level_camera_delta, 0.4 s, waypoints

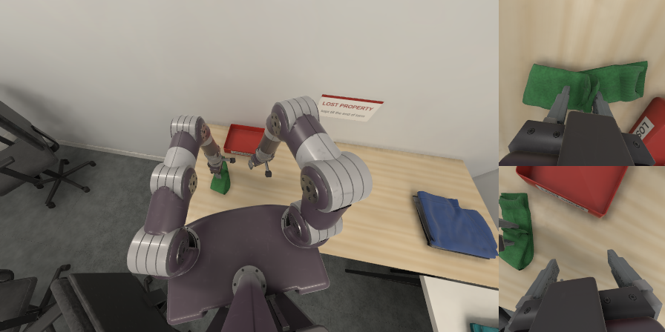R 54 751 429, -7 96 26, 91 -4 41, 94. L -173 868 430, 0 100 0, 14 0 99, 45. Base. Camera 1665, 0 88 48, 100 0 0

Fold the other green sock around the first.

R500500500 L499472490 B500500500
